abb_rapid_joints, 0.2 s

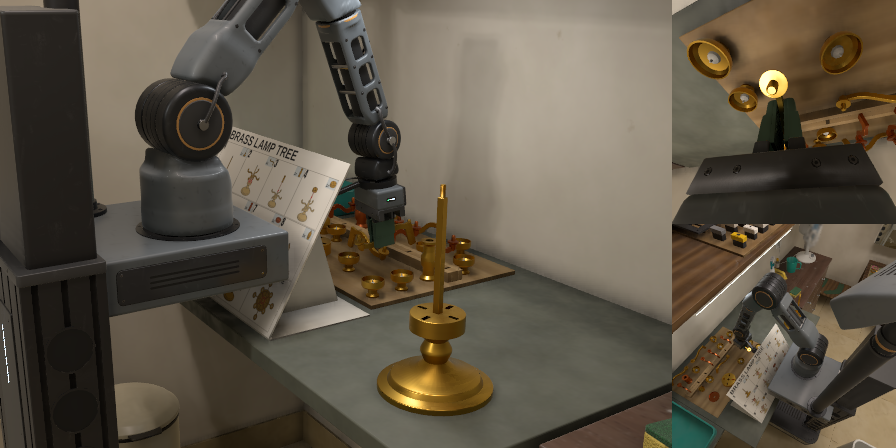R joints -3 35 124 -5 16 16, 444 16 88, 10 -2 -99, 14 99 0, 6. Torso joints 575. Base. Camera -419 -1150 533, 53 80 -28, 84 -55 1
MoveAbsJ [-3.1,34.9,123.7,-5.0,15.6,16.0], vmax, fine, tool0;
g_MoveTo 5.7;
Set_torso [575.4];
Set_base [0.0,0.0,0.0];

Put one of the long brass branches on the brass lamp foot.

MoveAbsJ [-0.1,25.3,124.2,-3.1,26.4,17.1], vmax, fine, tool0;
g_MoveTo 0.0;
